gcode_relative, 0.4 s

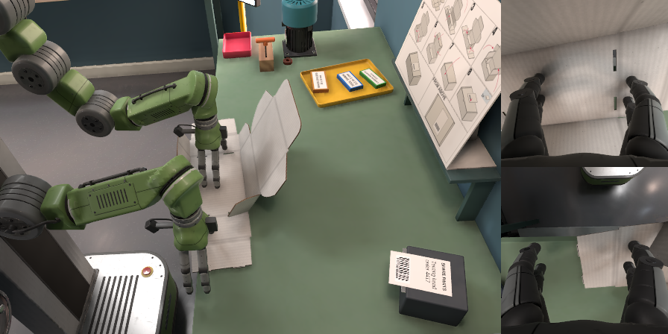R 485 -195 865, 0 -1 -100, -1 100 -1, 126, tips 19 -74 147, 18 74 147, -18 73 147, -18 -74 147. L 494 121 837, -1 -1 -100, 10 100 -1, 124, tips 18 71 148, 18 -69 149, -18 -74 147, -18 74 146. Base. Camera 654 -668 1633, -5 69 -72, 100 -1 -8

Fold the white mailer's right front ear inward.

T1 G91 G1 X-0.2 Y-0.2 Z0.0
T2 G91 G1 X-17.4 Y-50.0 Z8.3 A0.3 B0.1 C4.3 S126.1
T2 M100 (thumb) 1.0 4.3 -1.1
T2 M100 (index) 0.0 -3.2 -1.6
